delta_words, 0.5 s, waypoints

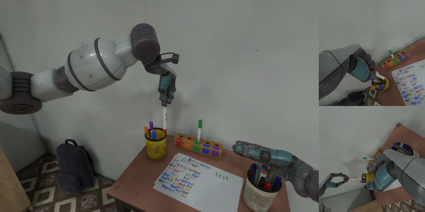R 227 348 406, -84 -1 54, 44 58 69, 40, tips 21 28 153, 33 88 155, 9 88 154. L 17 296 641, -3 100 -3, -43 -4 -90, 5, tips 22 -44 153, 33 -67 154, 9 -72 155. Base. Camera 595, -1 45 89, 100 2 0

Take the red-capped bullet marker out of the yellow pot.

R up 1 open 1t500500500i500500500m500500500 L right 1 up 21 near 11 tipnear 14 ccw 6 tipright 14 close 5t500491497i500503499m500506497 B500500500
